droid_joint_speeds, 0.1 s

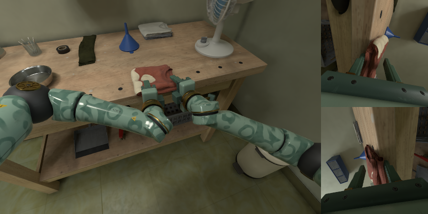R joints 56 32 -67 109 6 -58 -10, 616 -53 901, 89 37 -27, -24 -11 -96, 50. L joints 87 14 -107 105 46 -128 66, 584 51 902, 95 19 -26, 25 5 97, 50. Torso joints 249. Base. Head 0 50. Camera 181 0 1279, 64 0 -77, 0 -100 0

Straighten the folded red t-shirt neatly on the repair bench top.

[0.04, -0.02, 0.00, -0.04, 0.04, 0.02, -0.02, 0.60, 0.00, 0.00, 0.02, 0.01, 0.01, -0.02, 0.00, 0.60, 0.000, 0.000, 0.000, 0.00, 0.00, 0.00]
